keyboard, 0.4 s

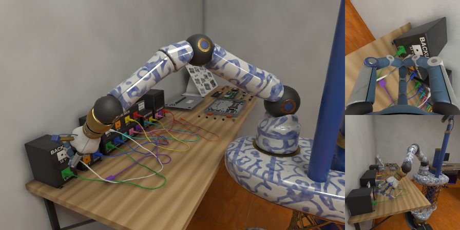R -341 371 654, -63 72 28, -3 -38 93, 6, tips 0 -9 133, 9 5 132, -11 7 132. Base. Camera 494, -1 34 94, 100 4 0

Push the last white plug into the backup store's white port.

> a13 f9 w15 e2 x2
